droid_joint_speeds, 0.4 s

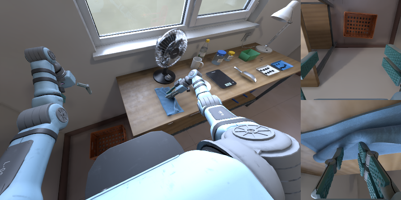R joints 39 32 46 60 -88 -88, 491 -341 37, 24 53 -81, -91 41 1, 30. L joints 70 0 45 0 -115 0, 553 212 200, 0 0 -100, 0 100 0, 120. Torso joints 339. Camera 88 -28 630, 55 -22 -80, -37 -93 0

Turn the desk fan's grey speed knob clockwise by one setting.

[-0.01, 0.24, -0.14, 0.17, 0.07, -0.01, 0.75, 0.00, 0.00, 0.01, 0.00, 0.00, 0.00, 0.00, 0.000]
